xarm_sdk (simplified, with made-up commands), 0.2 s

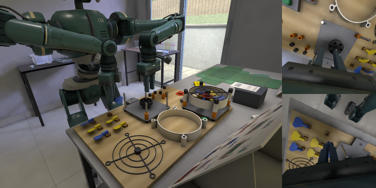R 356 -42 105, -1 -2 -100, -65 76 -1, 7. L 411 121 122, 1 0 -100, 22 -97 0, 28. Base. Camera 912 -298 394, -73 54 -42, 61 79 -4
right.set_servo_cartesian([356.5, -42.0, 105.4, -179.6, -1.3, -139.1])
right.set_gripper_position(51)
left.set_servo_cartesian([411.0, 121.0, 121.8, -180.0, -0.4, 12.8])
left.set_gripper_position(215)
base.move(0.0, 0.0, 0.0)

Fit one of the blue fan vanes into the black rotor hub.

right.set_servo_cartesian([380.5, 4.3, 126.3, -179.9, -0.8, -140.4])
right.set_gripper_position(0)
left.set_servo_cartesian([400.1, 176.7, 113.2, -180.0, -0.3, 35.0])
base.move(-0.1, 0.1, 0.0)
